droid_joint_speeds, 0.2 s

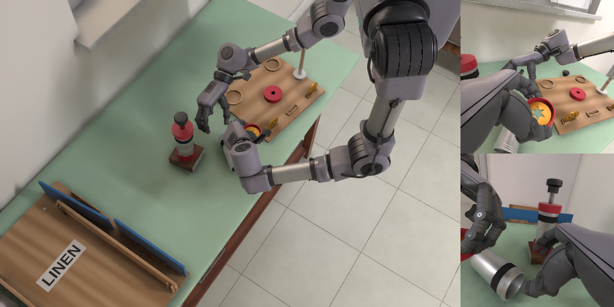R joints 2 -2 57 -108 52 107, 417 -16 77, -10 55 -83, 80 54 26, 64, tips 15 7 125, 24 86 126, 5 86 125, -11 40 66, -27 37 59. L joints -7 4 80 -121 77 133, 309 47 127, -46 -45 -76, -70 71 0, 54, tips 16 -11 125, 23 -79 125, 5 -81 125, -12 -43 56, -28 -40 50. Torso joints 659. Base. Camera 376 876 1419, 0 -51 -86, -100 1 -1

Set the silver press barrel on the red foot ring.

[-0.13, 0.02, 0.21, -0.17, -0.07, 0.73, 0.34, 0.000, 0.000, 0.000, 0.000, 0.000, 0.000, 0.000, 0.000, 0.000, 0.000, 0.000, 0.000, 0.000, 0.000, 0.000, 0.04, 0.04, 0.13, 0.01, 0.10, 0.14, 0.60, 0.000, 0.000, 0.000, 0.000, 0.000, 0.000, 0.000, 0.000, 0.000, 0.000, 0.000, 0.000, 0.000, 0.000, 0.000, 0.000, 0.000, 0.000, 0.00]
